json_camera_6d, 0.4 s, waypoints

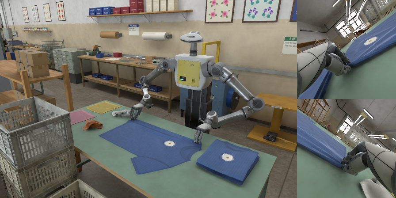R -126 170 1851, -32 95 -7, -57 -25 -78, 0, tips 17 41 134, 27 56 136, 8 57 137, -11 57 132. L 339 298 1473, -31 95 -7, 57 24 78, 2, tips 17 -40 135, 25 -57 136, 7 -59 136, -11 -57 132. Base. Camera 1600, -1 -94 -33
{"right": {"position": [-0.126, 0.170, 1.851], "rotation": [0.759, 0.210, -0.616, -0.569, -0.247, -0.785], "gripper": 0.000, "thumb": [0.017, 0.041, 0.134], "index": [0.027, 0.056, 0.136], "middle": [0.008, 0.057, 0.137], "ring": [-0.011, 0.057, 0.132]}, "left": {"position": [0.339, 0.298, 1.473], "rotation": [-0.759, -0.201, 0.620, 0.574, 0.244, 0.782], "gripper": 0.002, "thumb": [0.017, -0.040, 0.135], "index": [0.025, -0.057, 0.136], "middle": [0.007, -0.059, 0.136], "ring": [-0.011, -0.057, 0.132]}, "base": [0.000, 0.000, 0.000]}

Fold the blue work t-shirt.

{"right": {"position": [-0.119, 0.163, 1.854], "rotation": [0.759, 0.210, -0.616, -0.566, -0.254, -0.784], "gripper": 0.050, "thumb": [0.013, 0.018, 0.134], "index": [0.024, 0.084, 0.135], "middle": [0.006, 0.084, 0.135], "ring": [-0.011, 0.084, 0.132]}, "left": {"position": [0.343, 0.290, 1.479], "rotation": [-0.759, -0.209, 0.617, 0.568, 0.250, 0.784], "gripper": 0.051, "thumb": [0.013, -0.017, 0.134], "index": [0.025, -0.084, 0.136], "middle": [0.007, -0.084, 0.136], "ring": [-0.011, -0.084, 0.131]}, "base": [0.000, 0.000, 0.000]}
